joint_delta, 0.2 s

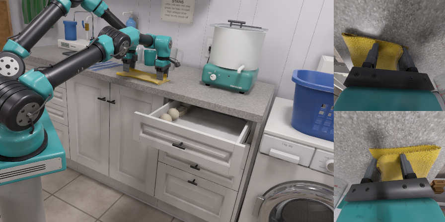R joints -32 77 35 -18 74 -84, 776 168 940, 9 5 -99, -85 -51 -10, 50. L joints 4 37 93 -26 52 -46, 658 371 936, -1 0 -100, 86 52 -1, 50. Camera 11 -1024 1325, 52 76 -39, 84 -53 10

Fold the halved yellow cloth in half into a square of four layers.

hold
